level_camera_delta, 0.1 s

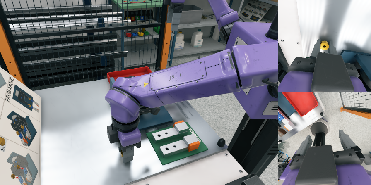R 154 268 839, 0 100 0, -4 0 100, 94. L -17 484 342, 0 100 0, -37 0 93, 28. Base. Camera 502, 3 61 79, 100 -5 0

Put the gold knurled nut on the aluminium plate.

R500500500 L500507500500500500490 B500500500
